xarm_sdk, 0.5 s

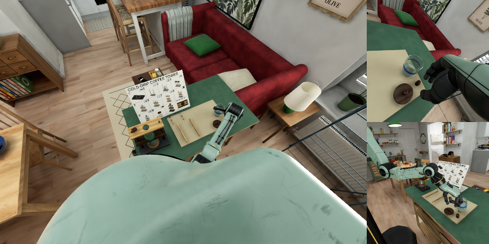R 323 -600 127, 1 1 -100, 39 -92 -1, 32, tips 19 30 148, 30 81 150, 8 82 150, -13 48 79. Camera 84 -41 953, 40 -30 -86, -60 -80 0
arm.set_servo_cartesian([323.2, -600.5, 127.3, -179.4, -0.6, 23.2])
arm.set_gripper_position(236)
arm.move_thumb(19.5, 30.3, 148.4)
arm.move_index(30.3, 81.2, 149.7)
arm.move_middle(8.2, 81.7, 149.8)
arm.move_ring(-13.3, 48.1, 79.5)

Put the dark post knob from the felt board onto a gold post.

arm.set_servo_cartesian([344.4, -638.6, 79.9, -179.6, -0.2, 15.2])
arm.move_thumb(19.8, 31.2, 148.6)
arm.move_middle(8.3, 81.0, 149.9)
arm.move_ring(-13.3, 48.1, 79.6)
